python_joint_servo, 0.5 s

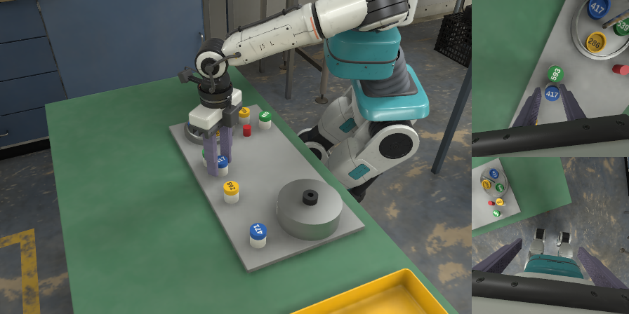R joints 140 5 -89 88 -41 96 -93, 282 45 326, 0 0 -100, 0 -100 0, 128. L joints -30 117 8 91 115 -67 -23, 415 513 42, 0 0 -100, -47 -88 0, 43. Torso joints 275. Camera 316 1243 664, 7 -77 -63, -100 -7 -2
right.servo_j([2.436, 0.094, -1.545, 1.543, -0.708, 1.679, -1.630])
right.gripper.move(0.128)
left.servo_j([-0.521, 2.035, 0.131, 1.589, 1.999, -1.165, -0.405])
left.gripper.move(0.043)
torso.move(0.275)

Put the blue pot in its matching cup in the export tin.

right.servo_j([2.436, 0.095, -1.545, 1.545, -0.708, 1.678, -1.630])
left.servo_j([-0.483, 2.037, 0.128, 1.587, 2.006, -1.200, -0.409])
left.gripper.move(0.028)
